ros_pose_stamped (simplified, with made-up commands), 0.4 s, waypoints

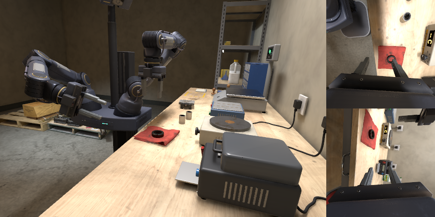R 518 286 140, -23 92 -33, -21 28 94, 43. L 290 388 164, 0 0 -100, 17 98 0, 66. Camera 1036 672 321, -92 -28 -27, -30 95 3
right_pose: {position: {x: 0.5175, y: 0.2862, z: 0.1398}, orientation: {x: 0.156, y: -0.800, z: -0.579, w: 0.032}}
right_gripper: {position: 0.0431}
left_pose: {position: {x: 0.2898, y: 0.3880, z: 0.1636}, orientation: {x: -0.088, y: -0.996, z: -0.001, w: 0.001}}
left_gripper: {position: 0.0660}

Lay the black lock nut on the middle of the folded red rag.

finished: true
